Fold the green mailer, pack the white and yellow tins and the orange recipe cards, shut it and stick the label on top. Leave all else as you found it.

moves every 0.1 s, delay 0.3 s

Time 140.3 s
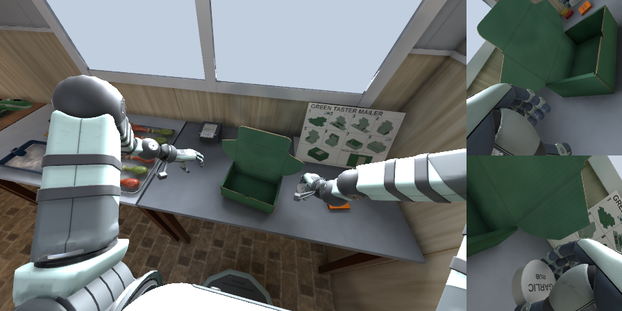C550 R566644330501600505512495599052t512504605i518568605m503568605r490562602e590537274 L460638351512599506413514454045t513489604i518433605m503432605r489432602e442539308

R450499516501499500500e462509516
R450499516
R452499515
R469499509
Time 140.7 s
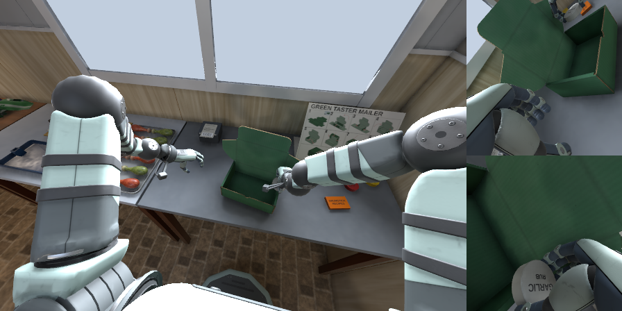C550 R544644337501600505512495599052t512504605i518568605m503568605r490562602e570538284 L460638351513599506413514454045t513489604i518433605m503432605r489432602e443539308

hold
hold
R503499498
hold
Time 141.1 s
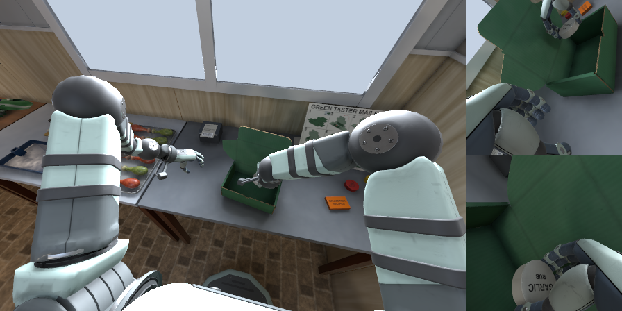C550 R527644343502600505512495599052t512504605i518568605m503568605r490562602e556542288 L460638351513599506413514454045t513489604i518433605m503432605r489432602e443539308

hold
R501521499
R502544499500500501500
R502552499
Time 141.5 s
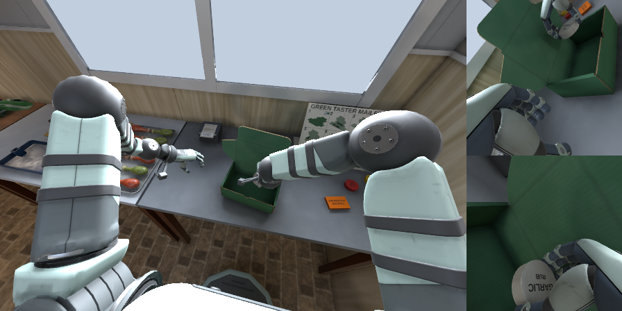C550 R527644343501600505512494599052t512504605i518568605m503568605r490562602e555542288 L460638351513599506413514454045t513489604i518433605m503432605r489432602e442539308

R502548499
R501538498
R500524498
R501512498
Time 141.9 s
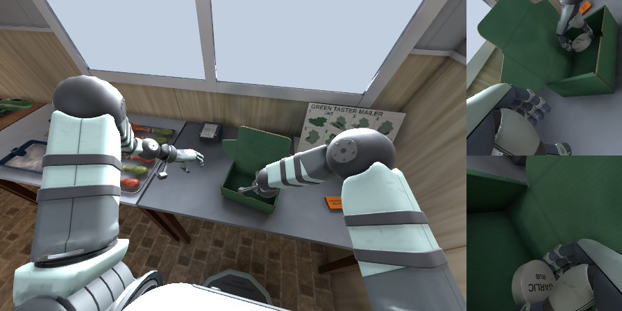C550 R527662343500600505512495599052t512504605i518568605m503568605r490562602e553554293 L460638351513599506413514454045t513489604i518433605m503432605r489432602e443539308

hold
R501500498
hold
Rt500514499i500492499m501495499
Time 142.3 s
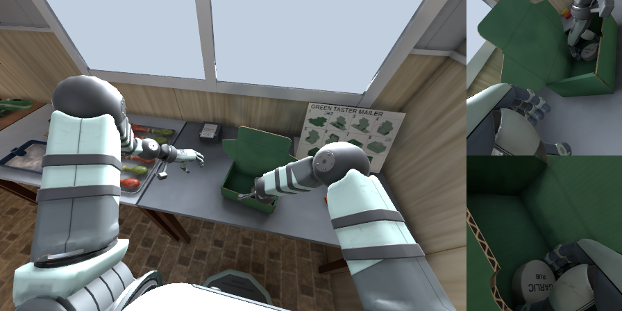C550 R528671343500600505512495599052t512504605i518568605m503568605r490562602e552564296 L460638351513599506413514454045t513489604i518433605m503432605r489432602e443539308

Rt500505500i500497500m500498500
Rt500499500i500501500m500501500r500501500
hold
Rt500499500i500501500m500501500r500502500
Ri500501500m500501500r500502500
